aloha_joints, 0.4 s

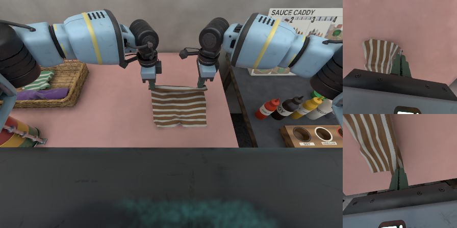R joints 105 25 -93 82 86 -84 -34, 548 -123 919, 0 1 -100, 100 3 0, 2. L joints 111 18 -102 80 -88 78 -27, 545 82 916, 0 0 -100, 100 3 0, 2. Torso joints 455. Base. Head 0 60. Camera 151 0 1354, 50 0 -87, 0 -100 0
[1.934, 0.322, -1.789, 1.391, -1.533, 1.357, -0.475, 0.02, 1.831, 0.439, -1.618, 1.439, 1.501, -1.465, -0.591, 0.01, 0.455, 0.000, 0.000, 0.000, 0.002, 1.048]

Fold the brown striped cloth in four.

[1.928, 0.317, -1.790, 1.377, -1.535, 1.353, -0.484, 0.03, 1.826, 0.433, -1.618, 1.424, 1.497, -1.461, -0.600, 0.02, 0.455, 0.000, 0.000, 0.000, 0.001, 1.048]
